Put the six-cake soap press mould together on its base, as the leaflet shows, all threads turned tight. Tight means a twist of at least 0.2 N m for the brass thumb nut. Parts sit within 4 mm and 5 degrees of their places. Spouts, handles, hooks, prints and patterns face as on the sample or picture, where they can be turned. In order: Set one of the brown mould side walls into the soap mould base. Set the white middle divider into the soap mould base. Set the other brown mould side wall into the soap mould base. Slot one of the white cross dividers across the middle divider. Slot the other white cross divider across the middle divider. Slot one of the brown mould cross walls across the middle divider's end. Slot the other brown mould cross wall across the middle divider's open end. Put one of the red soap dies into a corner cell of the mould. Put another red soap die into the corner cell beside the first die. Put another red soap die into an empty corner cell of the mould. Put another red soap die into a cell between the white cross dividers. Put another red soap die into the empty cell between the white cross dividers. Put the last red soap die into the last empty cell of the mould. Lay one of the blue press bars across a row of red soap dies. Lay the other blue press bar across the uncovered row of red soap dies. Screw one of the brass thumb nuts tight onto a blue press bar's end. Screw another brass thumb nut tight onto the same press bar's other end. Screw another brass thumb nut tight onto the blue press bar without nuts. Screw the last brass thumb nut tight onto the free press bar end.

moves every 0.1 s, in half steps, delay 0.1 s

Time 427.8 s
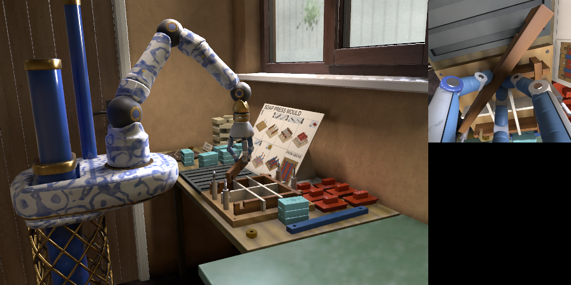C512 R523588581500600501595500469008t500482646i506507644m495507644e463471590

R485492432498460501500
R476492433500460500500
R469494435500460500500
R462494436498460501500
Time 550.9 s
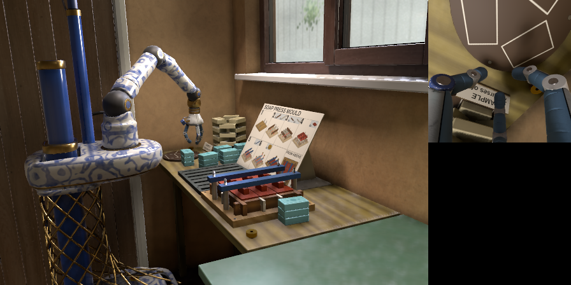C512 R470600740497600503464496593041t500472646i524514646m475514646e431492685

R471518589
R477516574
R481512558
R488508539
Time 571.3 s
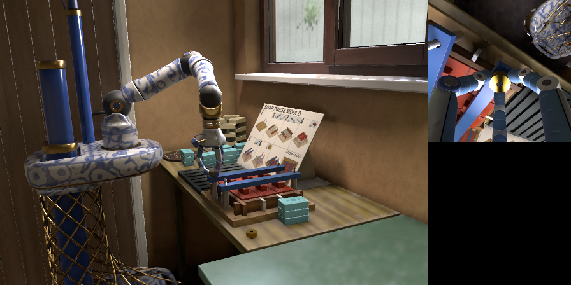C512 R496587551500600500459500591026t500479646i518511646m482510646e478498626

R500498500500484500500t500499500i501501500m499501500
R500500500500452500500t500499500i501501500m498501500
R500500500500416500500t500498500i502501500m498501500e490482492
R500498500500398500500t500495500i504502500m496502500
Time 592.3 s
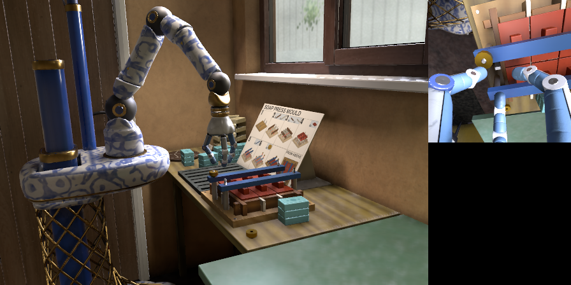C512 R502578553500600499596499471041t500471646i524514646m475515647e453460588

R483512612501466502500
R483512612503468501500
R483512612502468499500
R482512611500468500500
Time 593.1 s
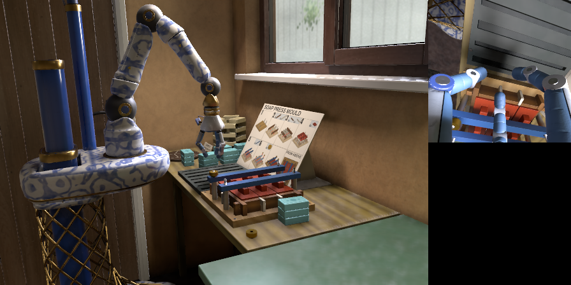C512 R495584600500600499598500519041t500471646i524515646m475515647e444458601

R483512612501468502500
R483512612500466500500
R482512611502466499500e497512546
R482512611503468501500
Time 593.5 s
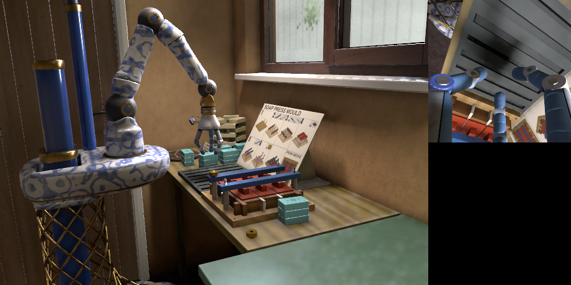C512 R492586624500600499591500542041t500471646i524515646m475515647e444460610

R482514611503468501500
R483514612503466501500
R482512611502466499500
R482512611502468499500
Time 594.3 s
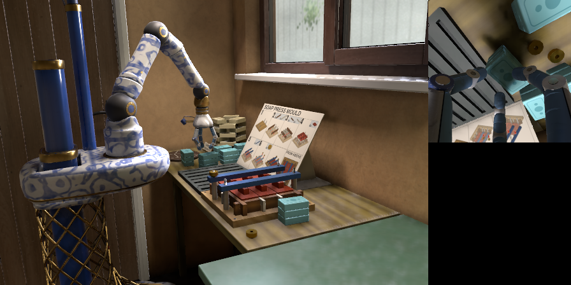C512 R484592671500600499561501579041t500471646i524515646m475515647e445471632

R484538586502474499500
R490546562502482499500
R494548536502488499500
R500540516
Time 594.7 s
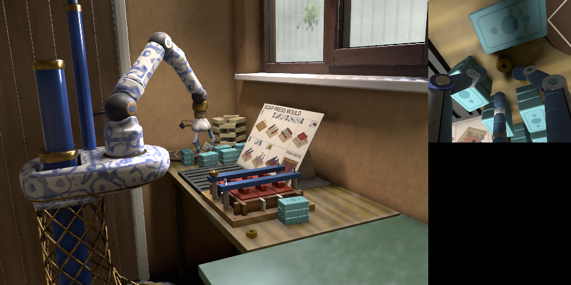C512 R482601685500600499549501587041t500471646i524515646m475515647e447480641

R500526504
hold
hold
hold
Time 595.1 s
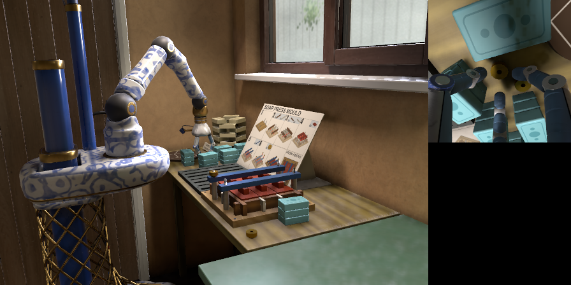C512 R482604685500600500548500587041t500471646i524515646m475515647e448482643

R500500500
R500502500
R500512500
R499522498
R499530498
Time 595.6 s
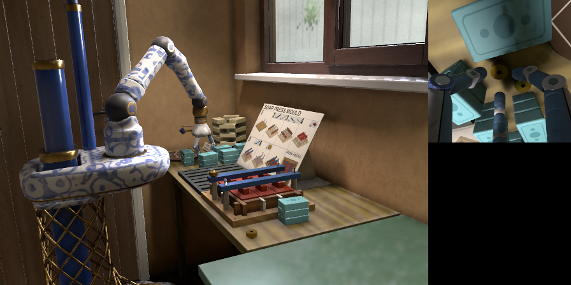C512 R482606685500600500549500587041t500471646i524515646m475515647e449483644

R500534500
R500530500
R502522499
R502510499
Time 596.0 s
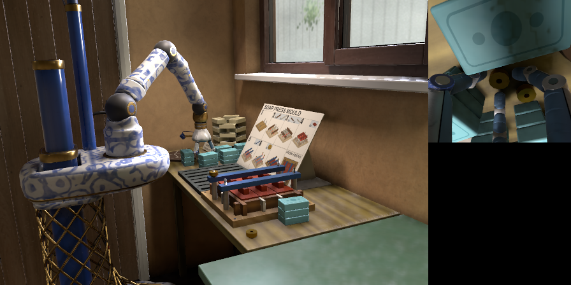C512 R482613685500600500549500587041t500471646i524515646m475515647e451487646

hold
R499500498
Rt500504500i497498500m504497500
hold
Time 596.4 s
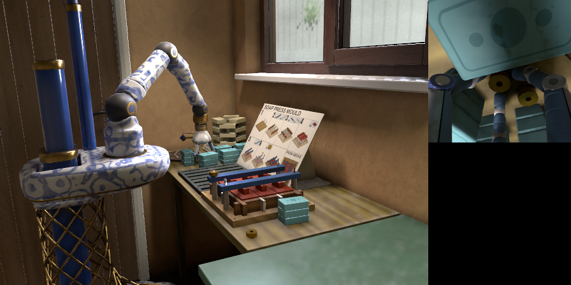C512 R482613685500600500549500587041t500471646i524514646m475515647e451487646

Rt500504500i497498500m504497500
Rt500504500i497498500m505497500
Rt500504500i497498500
Rt500504501i497498501m505497500
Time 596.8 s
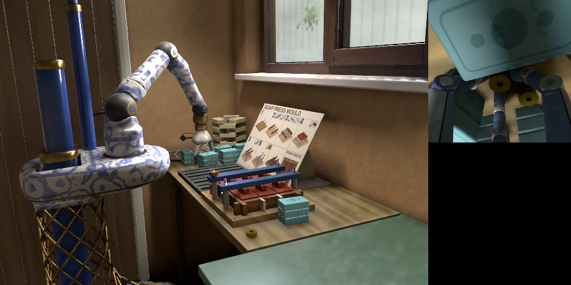C512 R482613685500600500549500587030t500477646i521512646m480511647e451487646

Rt500499500i500499500m501499499
Rt500503498i495497497m506497497
Rt500507497i490495495m510494495
Rt500510496i488494494m513493494
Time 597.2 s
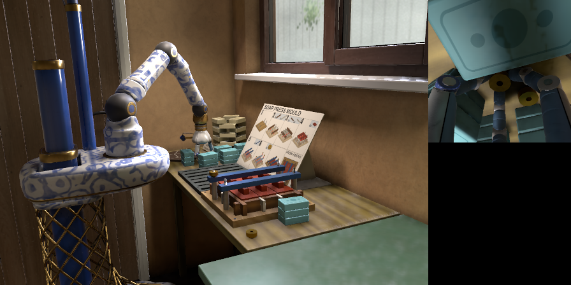C512 R482613685500600500549500587028t500477646i520511646m482510646e451487646

Ri489494495
hold
hold
R500488500
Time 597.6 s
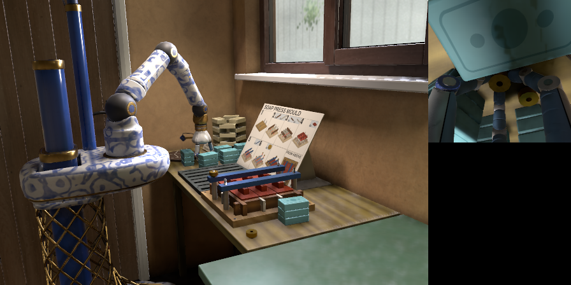C512 R482613685500600500549500587026t500479646i519511646m483510646e451487646

R500472500501496502500e489484493
R501448497501488502500e486468480
R505430492500480500500e488456468
R516422479500470500500
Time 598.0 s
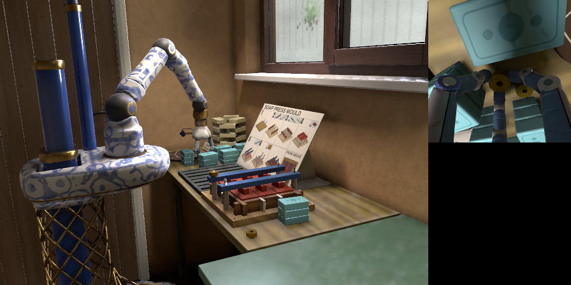C512 R482604684500600500542500591026t500479646i519511646m483510646e449481642

R525426464500464500500
R537442445500462500500
R547458430500464500500
R555472416500464500500
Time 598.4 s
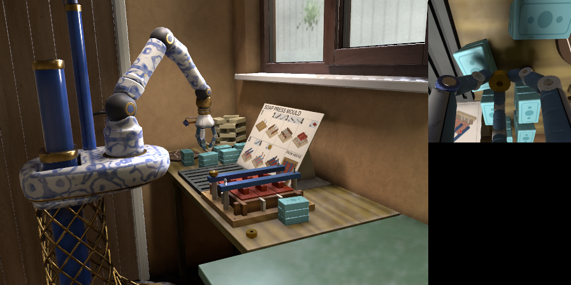C512 R490591674500600501516499599026t500479646i519511646m483510646e451472630

R557480413498464501500
R558486410498466501500
R558488410500466500500
R560486409500466500500
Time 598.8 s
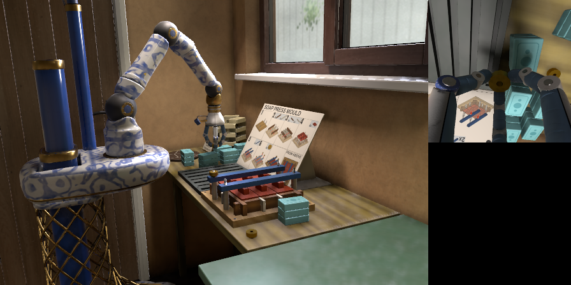C512 R502588655500600501491499600026t500479646i519511646m483510646e457469618

R560484409499466498500
R559486412499466498500
R559486412500464500500i490493495
R559486412500464500500
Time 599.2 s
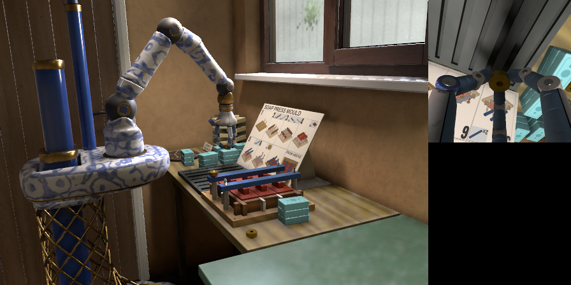C512 R514585636500600501466499594026t500479646i519511646m483510646e462468606

R560486409499466498500
R558486410499466498500
R558486410498466501500e520510460
R560486409498464501500
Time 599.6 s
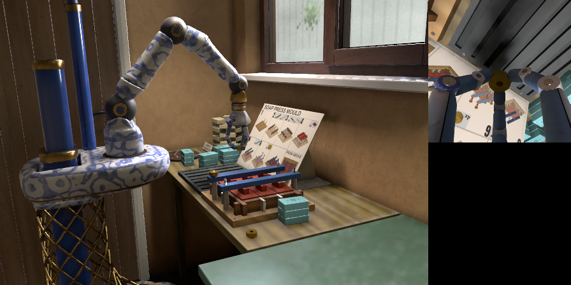C512 R526582617499600500444499583026t500479646i519511646m483510646e467470596

R559486412499464498500
R560486409499466498500
R558486410500466500500
R558486410500466500500
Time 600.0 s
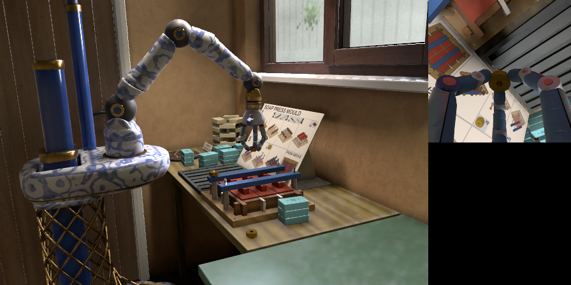C512 R539579598499600500425499566026t500479646i519511646m483510646e472474586

R559486412501466497500
R555490416501468497500
R550494424499470498500
R541502436499476498500
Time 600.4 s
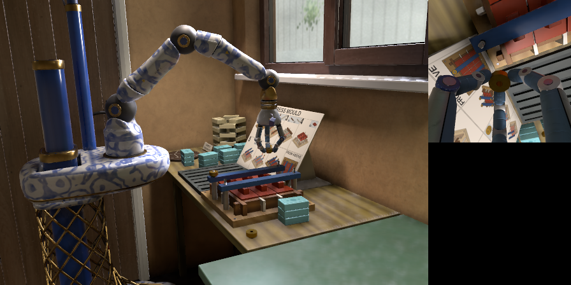C512 R550577580499600500411499546026t500479646i519511646m483510646e477480576

R532510451499482498500
R518514471500488500500
R509514488
hold
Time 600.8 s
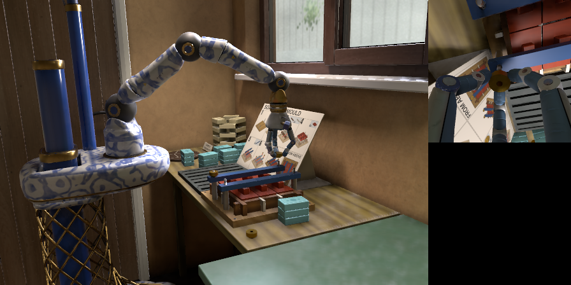C512 R555580573499600500407499538026t500479646i519511646m483510646e481485572

R500502500499500498500t500509496m511494495
hold
hold
hold
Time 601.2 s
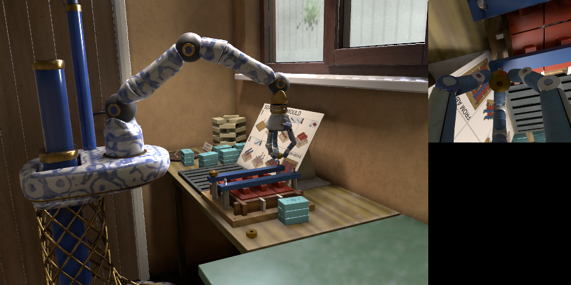C512 R555580573500600500407500538026t500479646i519511646m483510646e481485572

R499504503
R499508503
R498510501
R498510501
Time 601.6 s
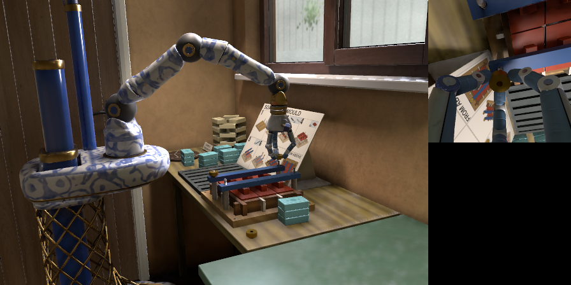C512 R555582573500600500407500538026t500479646i519511646m483510646e481485572

R498510501
R500510500
R500512500
R500512500
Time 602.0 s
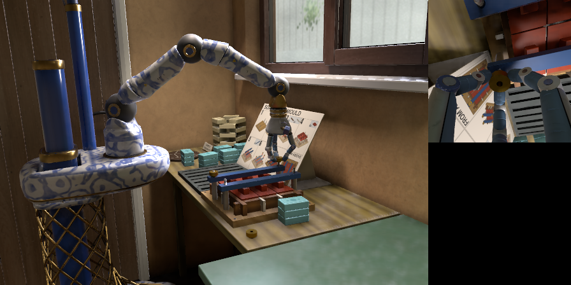C512 R554584573500600500407500538026t500479646i519511646m483510646e482486572

R500510500
R500510500
R500510500
R500510500
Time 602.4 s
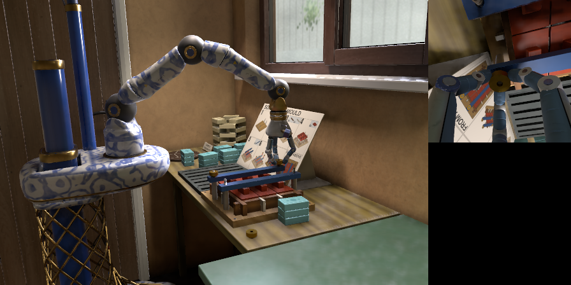C512 R555586573500600500407500538026t500479646i519511646m483510646e482487572

R500498500
hold
hold
Rm510493495
hold
